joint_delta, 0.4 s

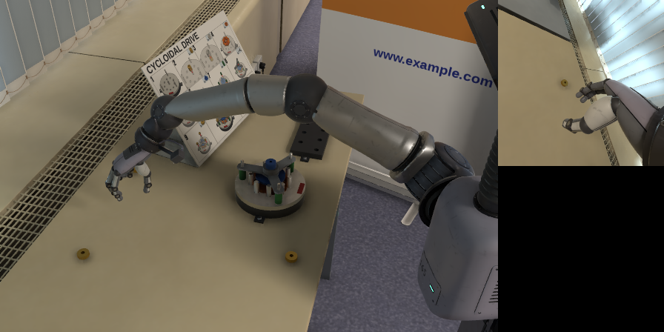R joints 122 20 -10 52 31 -41 -56, 658 -329 134, 0 -1 -100, 97 25 0, 45, tips 13 10 105, 20 68 105, 5 68 105, -8 34 55. Torso joints 754. Base. Camera 476 595 903, -6 -79 -61, -100 8 0

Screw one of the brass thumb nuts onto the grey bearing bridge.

R501499500501500501500501t500501500i500500500m500499500r500500500 B514417589
